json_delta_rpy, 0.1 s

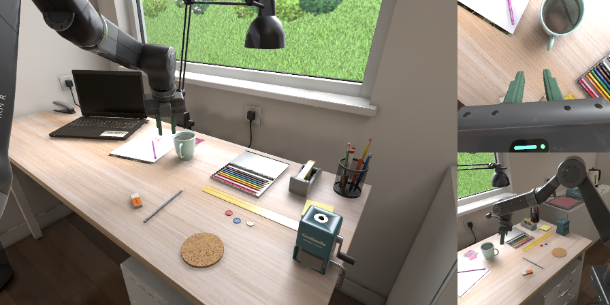R 667 -216 905, 23 3 -97, 11 -99 -1, 30. Camera -108 -286 1216, 88 -15 -46, -16 -99 1

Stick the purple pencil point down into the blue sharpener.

{"arm": {"position": {"x": 22.7, "y": 9.4, "z": -12.8}, "rotation": {"roll": 0.2, "pitch": -1.0, "yaw": 0.4}}}
